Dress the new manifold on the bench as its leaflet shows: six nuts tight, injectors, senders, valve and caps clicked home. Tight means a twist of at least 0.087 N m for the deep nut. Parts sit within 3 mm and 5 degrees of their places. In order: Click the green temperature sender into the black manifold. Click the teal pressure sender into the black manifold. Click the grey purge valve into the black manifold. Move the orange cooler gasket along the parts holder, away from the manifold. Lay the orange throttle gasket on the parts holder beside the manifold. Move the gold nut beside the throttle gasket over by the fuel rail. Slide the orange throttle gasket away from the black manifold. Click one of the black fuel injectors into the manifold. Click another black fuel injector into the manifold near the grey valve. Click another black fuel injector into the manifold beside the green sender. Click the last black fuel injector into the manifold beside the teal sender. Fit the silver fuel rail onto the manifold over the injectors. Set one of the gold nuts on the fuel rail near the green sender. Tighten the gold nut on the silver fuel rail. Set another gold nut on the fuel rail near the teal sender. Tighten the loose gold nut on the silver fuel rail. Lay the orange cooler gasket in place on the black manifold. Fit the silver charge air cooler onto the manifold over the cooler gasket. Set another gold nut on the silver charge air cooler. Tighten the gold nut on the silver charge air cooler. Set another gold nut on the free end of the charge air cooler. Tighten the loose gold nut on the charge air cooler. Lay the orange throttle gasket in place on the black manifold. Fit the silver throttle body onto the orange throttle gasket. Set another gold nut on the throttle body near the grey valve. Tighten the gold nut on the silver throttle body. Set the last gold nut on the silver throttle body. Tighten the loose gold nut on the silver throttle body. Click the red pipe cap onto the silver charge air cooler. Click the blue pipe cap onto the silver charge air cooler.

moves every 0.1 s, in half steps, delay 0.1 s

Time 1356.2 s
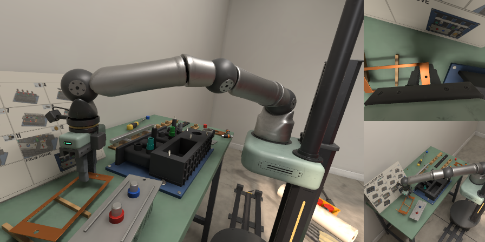C515 R448576352505600500519499598022e528502385

R514516466500532500500
R506520483498516500500
R499516494498506500500
R498510500
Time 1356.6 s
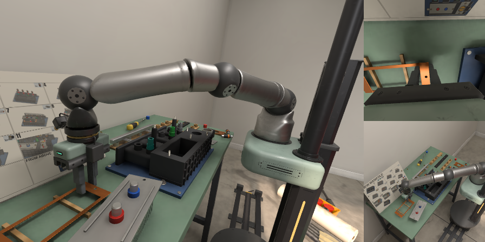C515 R450579346505600499539499592022e530505382

R500504500
hold
hold
R500502500
R500504500500500500510
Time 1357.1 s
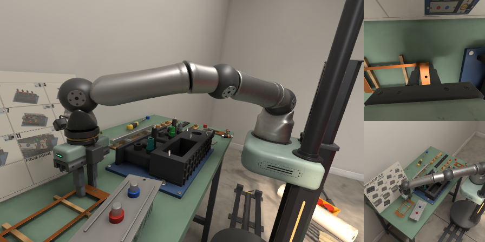C515 R450580346505600499539499592022e529506382

R502502499500500500509
hold
R502500499
hold
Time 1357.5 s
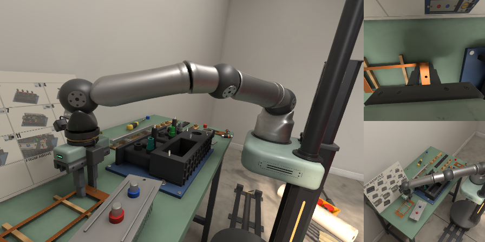C515 R451580345505600499539499592022e529506381

hold
hold
hold
hold
R496482499
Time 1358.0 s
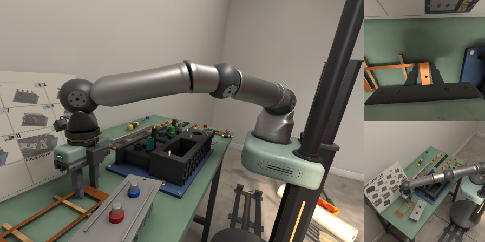C515 R451580345505600499539499592031e530505381

R492460500
R487438511
R489426528500500500539
R503434550e524426495
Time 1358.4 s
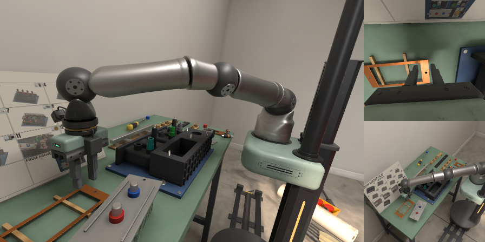C515 R449573346505600499539499592031e528504383

R519450568e542404489
R529458579
R535462595
R541466606502500500500
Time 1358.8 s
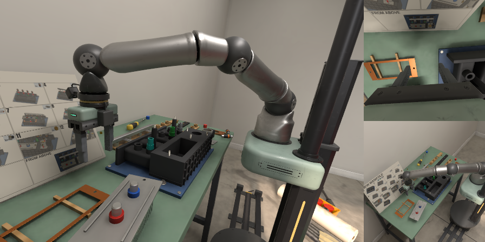C515 R452560360505600498539500592070e535485383

R544472611
R541478612502500500500e537428527
R539482614e530440530
R539484614502502500500e527444535
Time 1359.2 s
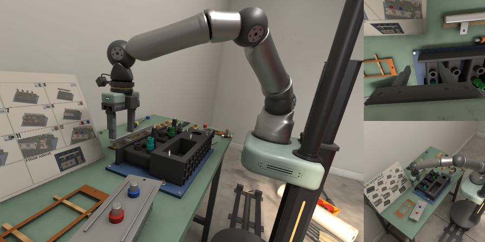C515 R461554384504600499539500592070e544465389

R539488616e521450540
R541490616502500500500e519456543
R539492614e516460545
R539494614e512466544
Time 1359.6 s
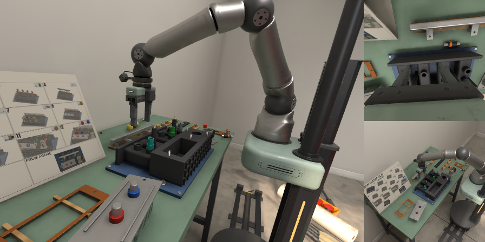C515 R470551409503600499540500592070e549454397

R541496614500500502500e512470546
R543498615e512472546
R545498613
R546500611502500500500
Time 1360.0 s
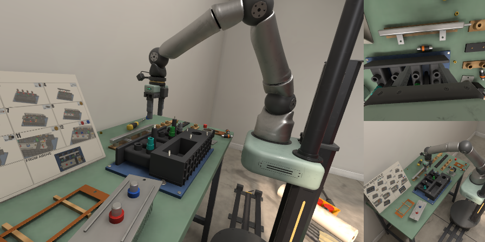C515 R479550434501600499539500592070e552447408

R550502610
R555504609
R557506606e506486545
R562506603e505488542
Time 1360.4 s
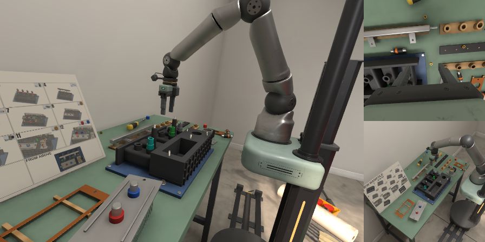C515 R490551459501600499539500592070e554442419

R565508599501502502500e508488545
R571510599e509488547
R577512592e509490547
R580514587e509492547
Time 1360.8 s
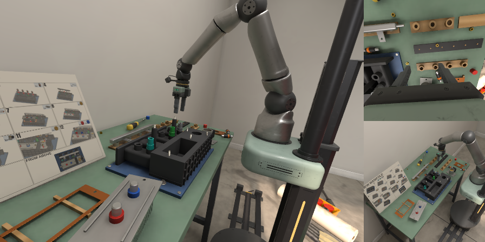C515 R505553481500600500540500592070e555439430

R588518580e511492548
R594522571e514492546
R601528559e516494545
R604536539e517494541
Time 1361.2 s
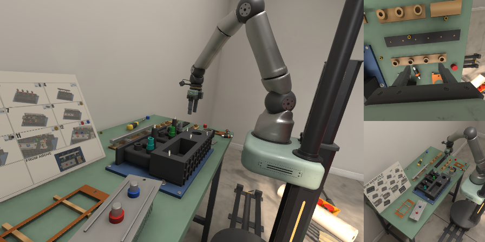C515 R524557499500600500540500592070e558438440

R602546512e518494535
R589548488e516494528
R563538478e512496517
R536524478e506498508
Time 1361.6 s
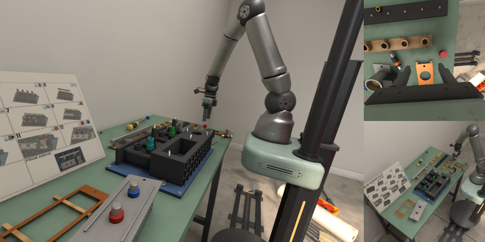C515 R546566502500600500540500592070e562436449

R515512487
hold
hold
hold
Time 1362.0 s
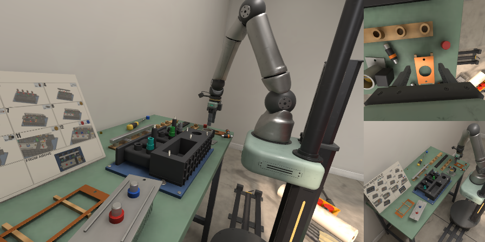C515 R550569499500600500540500592070e563436450

hold
R498496500500490500500
R498492500500476500500
R500494500500450500500
R500498502500428500472
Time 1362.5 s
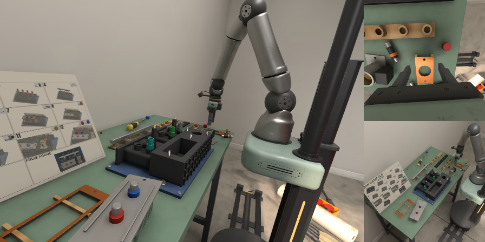C515 R550568499500600500532500595070e564435450

R500500502500416500500
R500502500500410500500
R500504500500408500500e515496516
R500504500500410500500
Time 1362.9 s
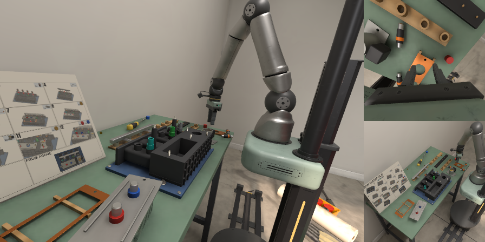C515 R550568500500600500472500596042e569434454

R500504500500412500500
R500502500500416500500
R500502500500434500500
R500502500500456500500
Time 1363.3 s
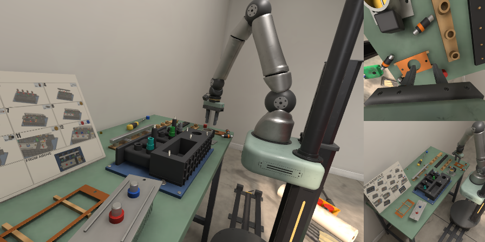C515 R550569500500600500418500558042e572433457

R500502500500478500500
R500502500500492500500
hold
R500500500
